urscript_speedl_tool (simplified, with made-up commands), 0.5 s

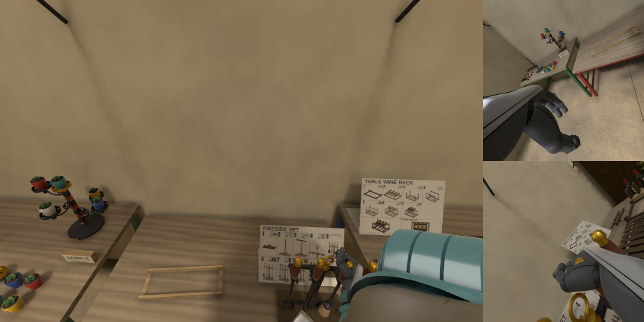R 325 643 418, -39 0 92, 92 0 39, 0, tips 35 64 102, 20 39 64, 5 40 64. L -373 723 -299, 0 100 0, 65 0 -76, 49, tips 15 -15 124, 21 -79 126, 4 -79 125. Base. Head -41 33. Camera 1706, 0 54 84, 100 0 0

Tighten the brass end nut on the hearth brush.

right: speedl(in_tool([0.000, 0.058, -0.006, -0.92, 0.00, 0.01]), a=5)
right: rq_move(255)
right: set_thumb([0.000, 0.000, 0.000])
right: set_index([0.001, 0.006, 0.000])
right: set_middle([0.000, 0.000, 0.000])
left: speedl(in_tool([0.000, 0.000, 0.000, 0.00, 0.00, 0.00]), a=5)
left: rq_move(124)
left: set_thumb([0.000, 0.000, 0.000])
left: set_index([0.000, 0.000, 0.000])
left: set_middle([0.000, 0.000, 0.000])
set_base([0.000, 0.000, 0.000])
set_head([0.00, 0.00])
